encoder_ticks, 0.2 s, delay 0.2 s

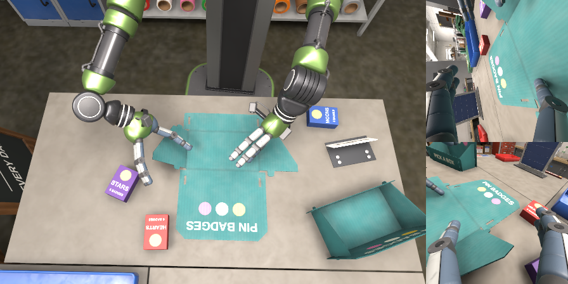R joints 16 11 58 57 -95 -22, 564 -145 873, 62 67 -41, 78 -56 26, 126, tips 0 -75 146, 12 74 147, -12 74 147. L joints -10 -6 90 12 -63 -33, 535 53 882, 69 -57 -45, -35 29 -89, 126, tips 0 75 145, 12 -74 147, -12 -74 147. Torso joints 757. Base. Camera 787 -6 1596, -37 -3 -93, -11 99 1
2227,2176,2708,2695,972,1793,126,0,-75,146,12,74,147,-12,74,147,1929,1975,3070,2189,1326,1676,126,0,75,145,12,-74,147,-12,-74,147,757,0,0,2048

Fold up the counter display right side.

2246,2179,2582,2749,987,1802,126,0,-75,146,12,74,147,-12,74,147,1931,1974,3056,2193,1341,1671,126,0,91,137,12,-74,147,-12,-74,147,757,0,0,2048
